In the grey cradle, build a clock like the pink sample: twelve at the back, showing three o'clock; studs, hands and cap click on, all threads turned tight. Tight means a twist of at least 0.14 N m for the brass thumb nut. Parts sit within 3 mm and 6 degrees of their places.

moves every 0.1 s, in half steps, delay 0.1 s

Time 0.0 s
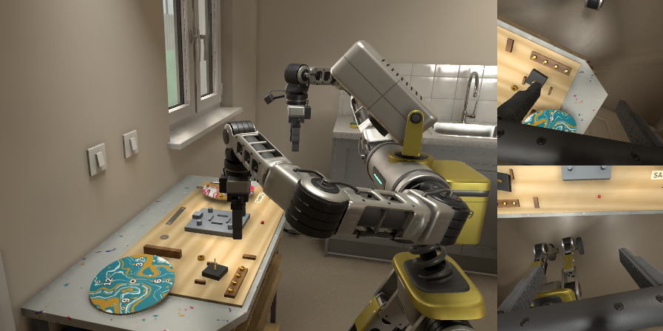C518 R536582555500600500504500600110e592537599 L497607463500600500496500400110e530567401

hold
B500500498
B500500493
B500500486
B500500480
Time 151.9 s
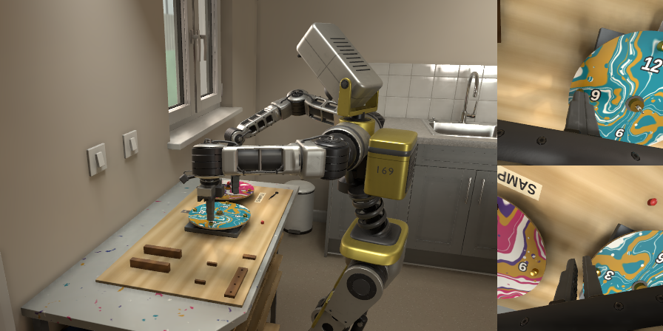C518 R486643606501600500536500407000e547561638 L470646554500600500524500597000e478573485

R470514463501514502500
R486510481 L502506499
R496510495 L500510500
R501512502 L500510500
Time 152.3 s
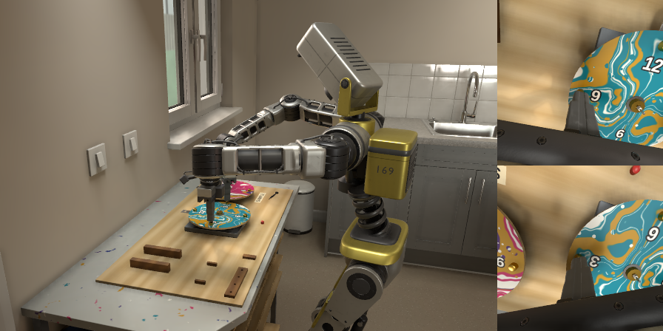C518 R480646599500600500528500404000e540564629 L470647554500600500524500597000e478573485

R501510502 L500510500
R501506502
hold
L500504500
hold
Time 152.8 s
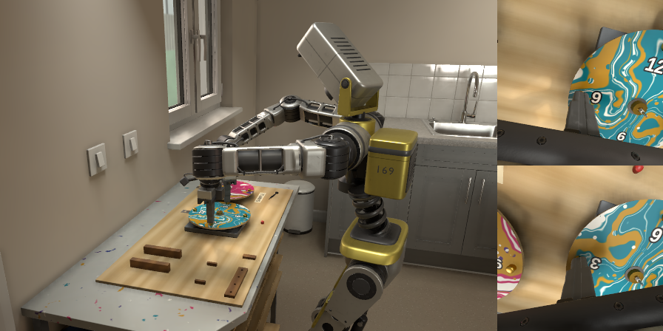C518 R480648599500600500528500404000e540565629 L470648554500600500524500597000e478574485

R500504500
R500512500 L500512500
R500520500 L500520500
R500528500 L500528500
R500534500 L500536500
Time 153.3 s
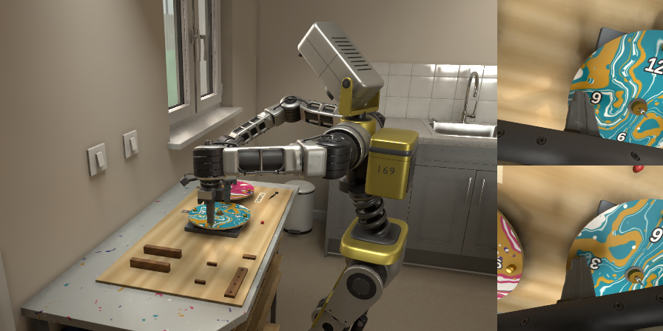C518 R480648599499600501528501404000e539565629 L470648554499600500524500597000e478575485

R500534500
L500536500
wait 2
R500522500 L500522500
R500508500 L500508500
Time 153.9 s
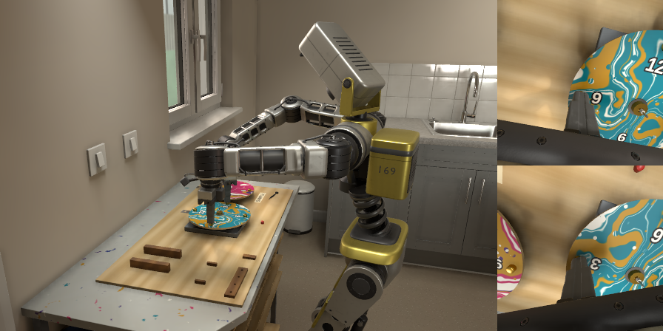C518 R480648599499600501527501404000e539566629 L470648554498600501524500597000e478575485

R500496500 L500496500e499488498
R500486500 L500486500
R500484500
L500494500
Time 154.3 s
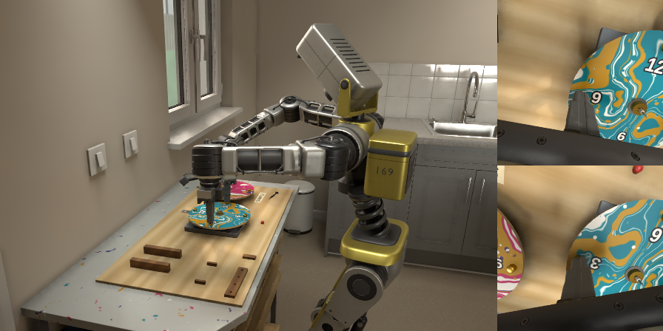C518 R480647599500600500528500404000e540565629 L470647554500600500524500597000e478573485

hold
hold
R519500501 L480498502
R541498498 L459498502
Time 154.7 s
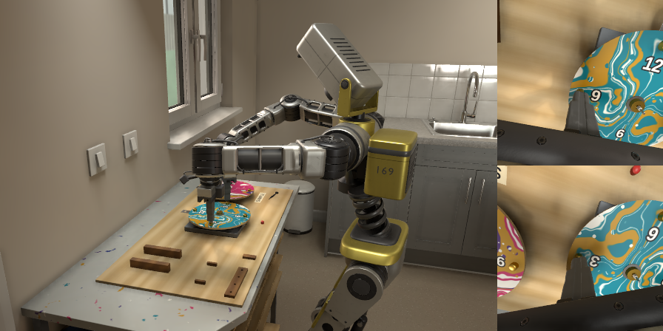C518 R481646599500600500528500404000e540564629 L469646554500600500524500597000e478573485

R561498494 L440498508
R573498486 L429498515
R572498470 L430498530
R561498452e506474500 L439498548
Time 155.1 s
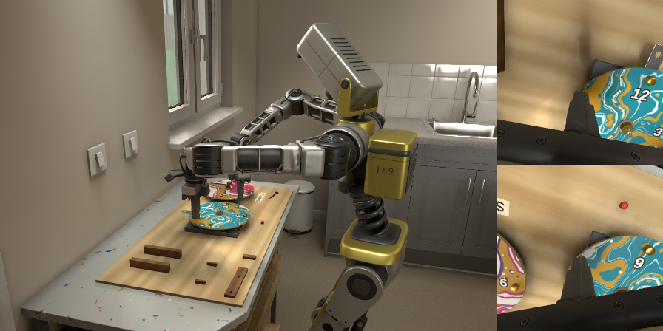C518 R495645597500600500528501404000e545559636 L455646557500600500524500597000e477574489

R540500438e487482477 L461500564
R515502424e471496459 L483502576
R495502422e463506448 L505502578
R482504428e465510448 L518502572
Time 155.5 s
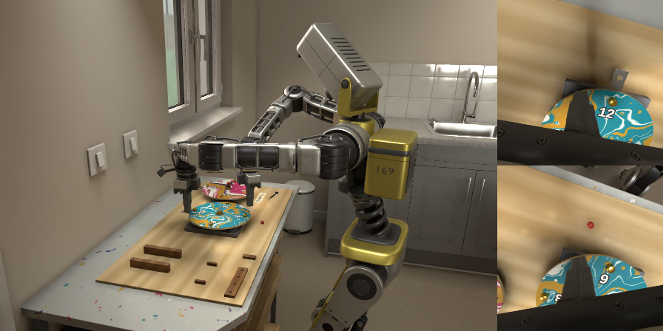C518 R501645582500600500528501404000e543556632 L449646571500600500524500597000e479576505

R481504445e472512456 L521502554
R485502463e483508472 L515504537
R490504482e492506486 L508506519
R496510495e496506495 L504510505
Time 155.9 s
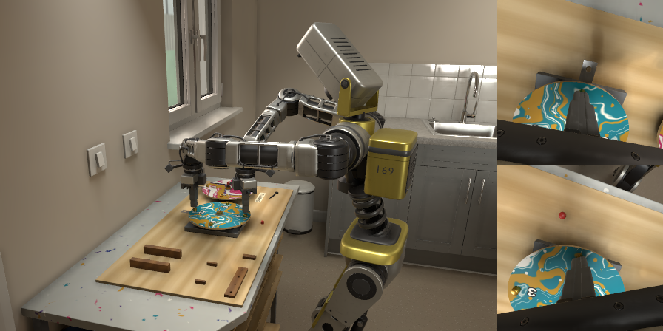C518 R498646571500600500528500404000e537558622 L452646582500600500524500597000e482578517

R498512501 L500512500
R500512500 L500512500
hold
hold
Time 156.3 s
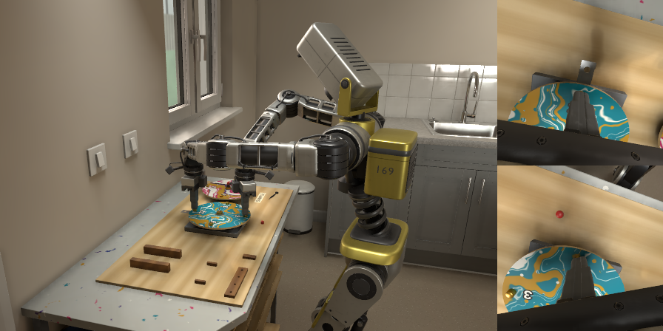C518 R498648571500600500528500404000e536559621 L452648582500600500524500597000e482579518

hold
R501512502 L500512500
R501520502 L500520500
R501528502 L499530498
R501534502 L499536498
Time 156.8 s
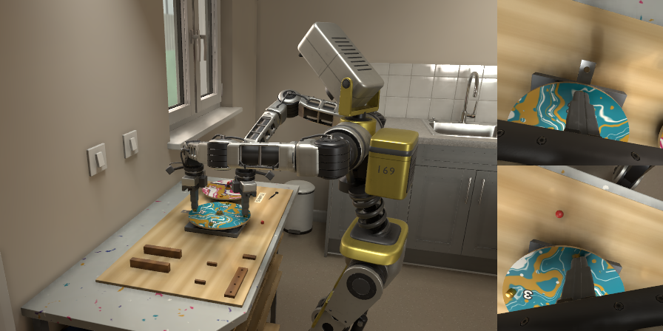C518 R498648571499600500528501404000e536559621 L453648582499600501524500597000e482579518

R501536502 L500536500
hold
hold
R501522502 L500522500
R501508502 L500510500
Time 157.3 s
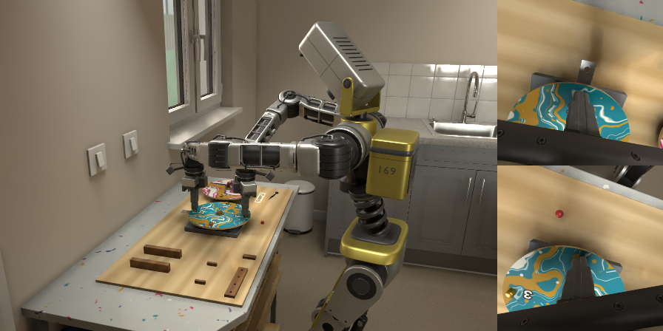C518 R498648571499600501528501404000e536560621 L453648582499600501524500597000e483580518

R501496502 L500496500
R501486502 L500486500
R500484500 L500486500
L500492500
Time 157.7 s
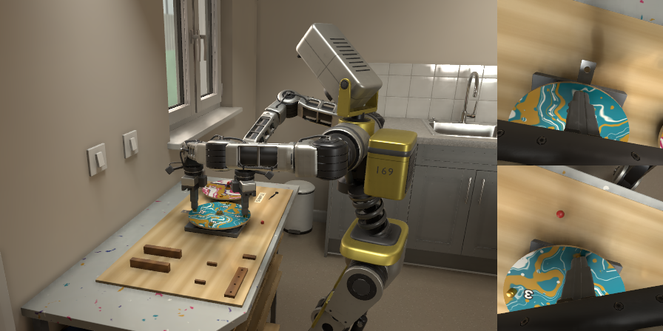C518 R498647571500600500528500404000e537559622 L452647582500600500524500597000e482579518

R500500500
hold
R501498504
R507490517500496500500 L500494500
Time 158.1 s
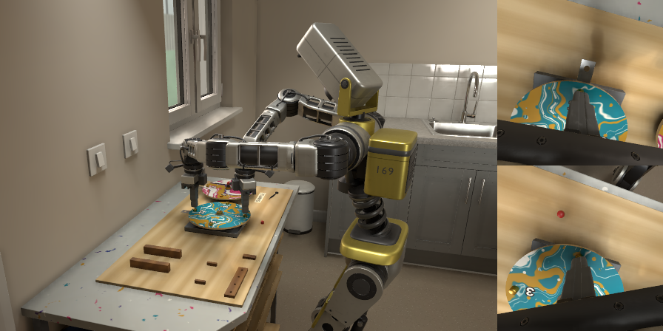C518 R498646571500600500528500404000e537558622 L452646582500600500524500597000e482578518

R513482536500490500510 L499488498e499484496
R524488564500482500507 L499486496500496500500
R533502586500476500509 L494492487500486500510
R538512597499474498500 L484500469500466500506
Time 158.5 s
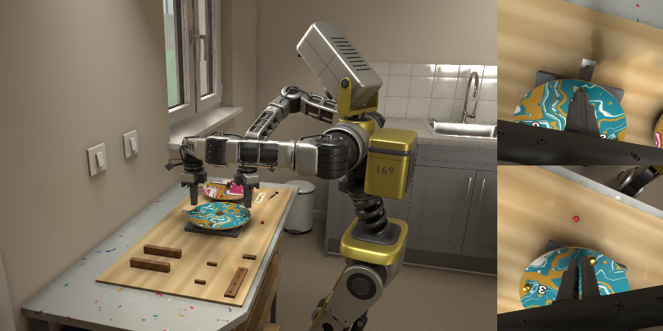C518 R501643579500600500535500406004e541556629 L452644582500600500523500597000e482576517

R538512597500474500506 L473506452500446500500
R538512597500474500500e563498562 L469508440500434500506
R538512597500472500503 L468508437500430500507
R536512598500472500500 L466508437500430500500
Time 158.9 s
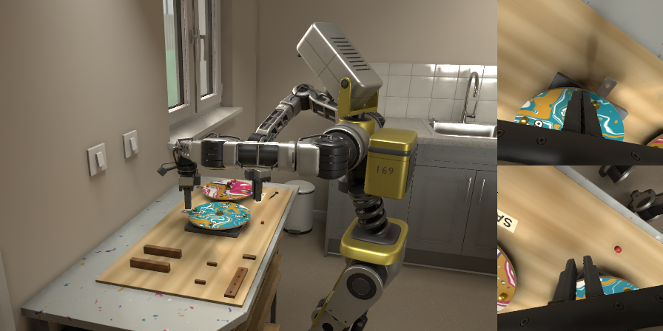C518 R509646601500600500553500415012e554556645 L447645572500600500486500599005e479576509

R537512600500472500503e578526556 L466510437499430498503e495496457
R538512599502472499500e580528551 L468510437500428500500
R538512597501474498504e577526541 L468508437500428500503
R538510597499474498500e577524533 L468508435500428500500
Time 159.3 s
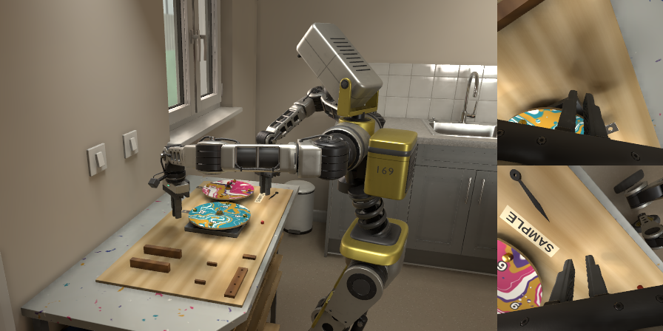C518 R518648623500600500570500429018e572560657 L440646558500600500437500577011e478575498

R536512598500472500503e578532529 L466510435500428500503
R535512596500474500500e569528521 L466508437500430500500
R535510588502476499500 L466508437499430498503
R527508567502480499500 L468510435499430498500
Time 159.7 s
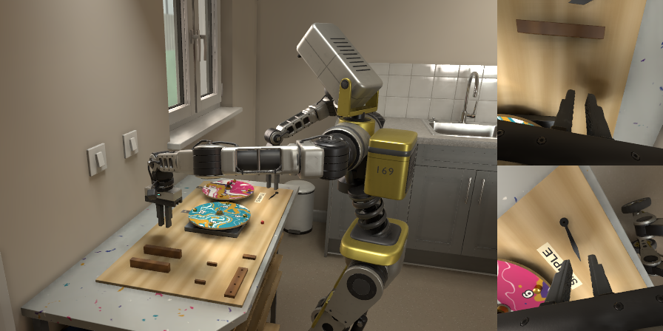C518 R526651644500600499583500444025e589566663 L433648544500600500406499533017e477576490

R516506547500486500500 L468510437498428501500
R508502525 L466508437498428501500
L466508437500430500505
R499500498 L466510437500430500500e504500484
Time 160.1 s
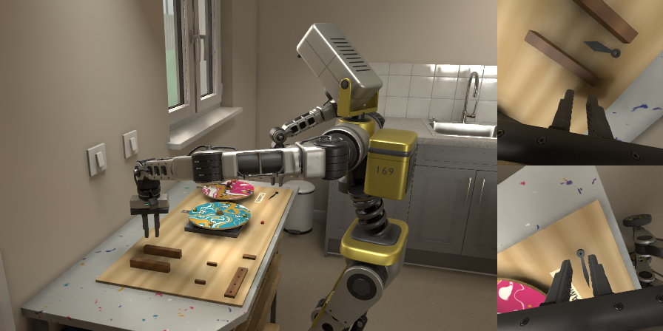C518 R530652655500600500588500453025e595567664 L425650530500600500402500479020e478577484

L469510438500432500500
L474506449500442500500
L480506460500456500500
R500500500 L487502479500476500500
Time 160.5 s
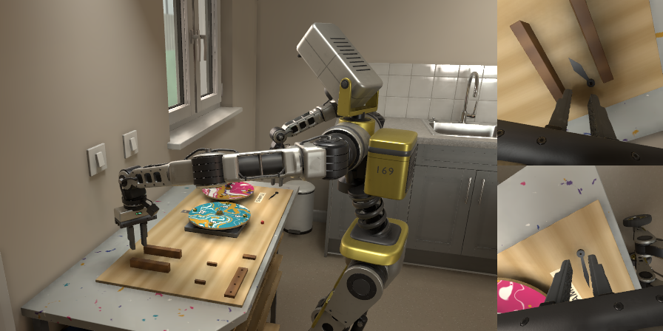C518 R530652655500600500588500453025e595567664 L419652517501600500425500434025e478579481

L496500493498492501503
hold
hold
hold
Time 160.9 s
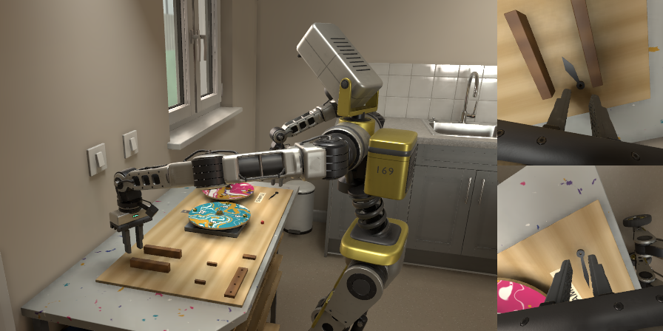C518 R530652655500600500588500453025e595567664 L417652514500600499433500426028e478579481

hold
L500516500
L500530500
L500536500
L500532500
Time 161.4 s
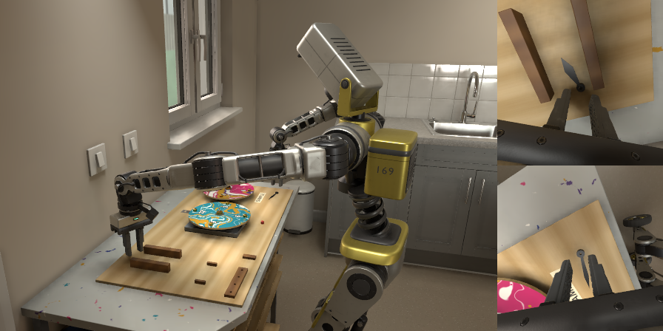C518 R530652655500600500588500453025e595567664 L417656514500600499432500426028e478581482

L500526500
L500518500
L500510500
hold
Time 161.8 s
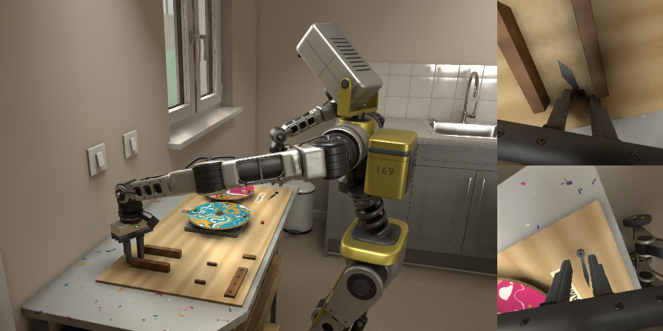C518 R530652655500600500588500453025e595567664 L417661514500600499432500426028e479584484

hold
L500504500500502500472
hold
L500504500500500500500
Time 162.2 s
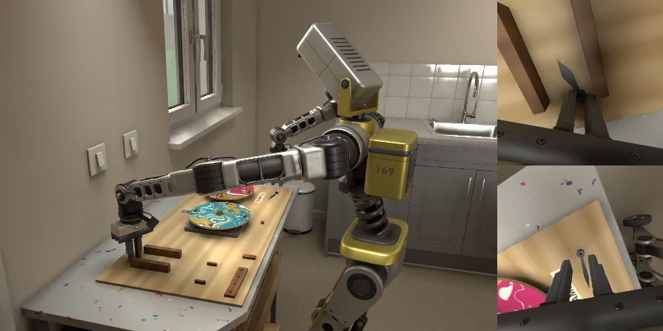C518 R530652655500600500588500453025e595567664 L417661514500600500432500427013e479584484

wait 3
L500480500
L500452500
L503428503e499454477
L512422513500496500500
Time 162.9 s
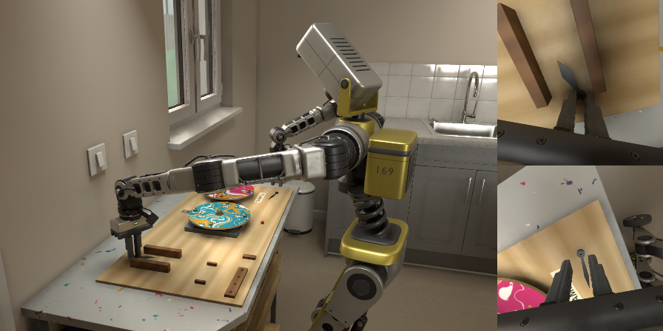C518 R530652655500600500588500453025e595567664 L417656514500600500432500427013e478582482

L531436534499480498500
L553458557499462498500
L565478570499456498500
L571490577499454498500e499482509
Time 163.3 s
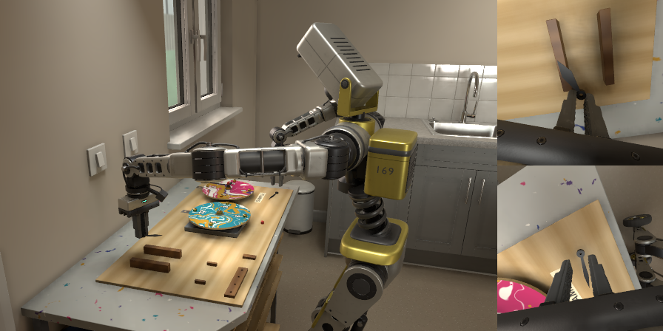C518 R530652655500600500588500453025e595567664 L424643521500600500444500417013e479573477

L572494578499452498500e497484518
L573494580499452498500e497484526
L571492581502452499500
L572492578501452498500
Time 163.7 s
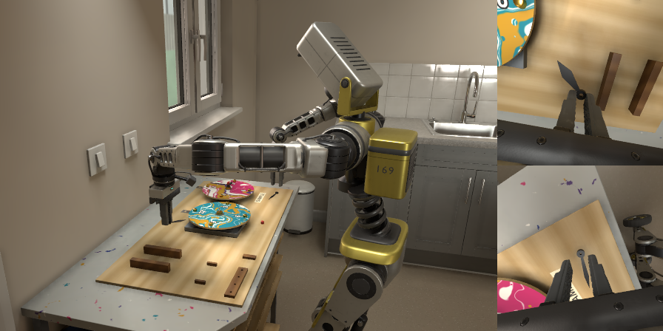C518 R530652655500600500588500453025e595567664 L439641538501600499476500403013e478569481

L572492578501452498500
L572494578499452498500
L573494580499452498500
L572494578502452499500e501488558
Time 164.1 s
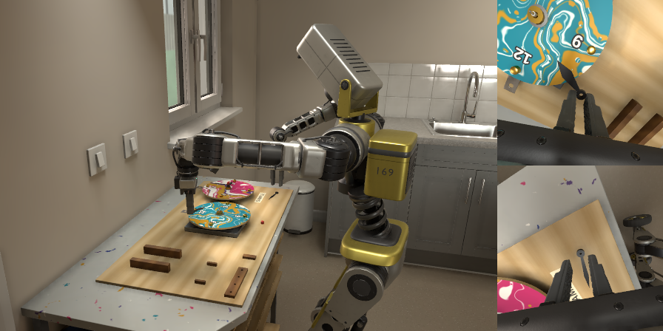C518 R530652655500600500588500453025e595568664 L455639556502600500512500401013e477568490

L569498575502450499500
L563504569501452498500
L544518549499468498500
L523524527
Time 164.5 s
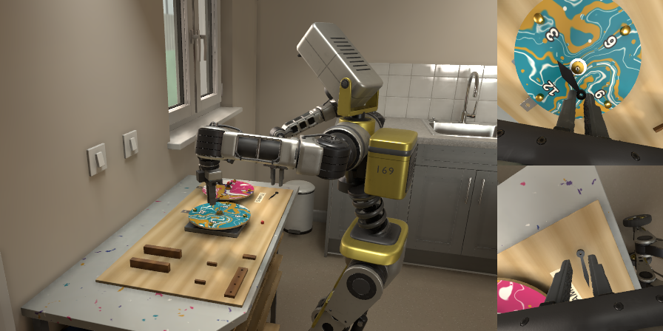C518 R530652655500600500588500453025e595567664 L471639573503600501546500411013e478567502

L509518510
hold
hold
hold
L500516500502498501500
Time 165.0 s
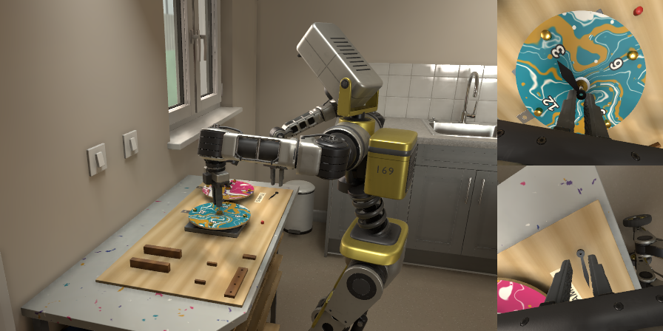C518 R530652655500600500588500453025e595567664 L474642576503600501551499414013e479569506

L500528500
L500526500
L500516500
L500510500
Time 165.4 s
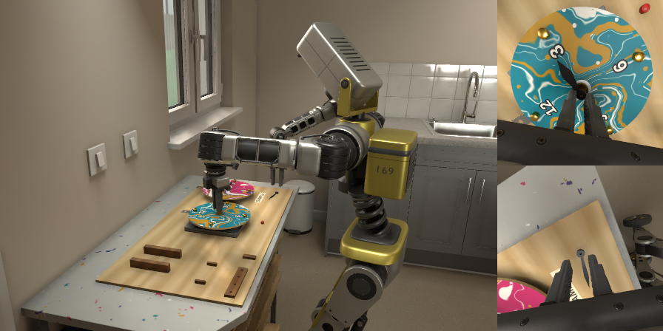C518 R530652655500600500588500453025e595567664 L474646576502600502552501414013e479571506

L500510500
hold
hold
L500504500
L500500500
